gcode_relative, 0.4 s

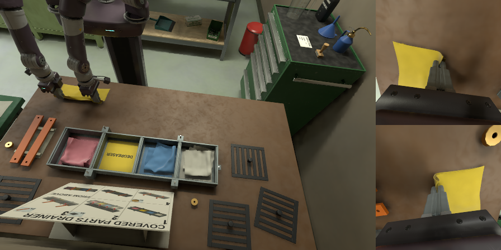R 439 -148 24, 0 0 -100, -100 0 0, 2. L 435 33 25, 0 0 -100, 100 0 0, 3. Base. Camera 1020 488 812, -53 2 -85, -9 99 8

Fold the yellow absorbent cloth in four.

T1 G91 G1 X12.3 Y-0.9 Z-0.2 A0.0 B0.0 C0.0 S1.3
T2 G91 G1 X12.8 Y-0.4 Z-0.3 A0.0 B0.0 C0.0 S0.3
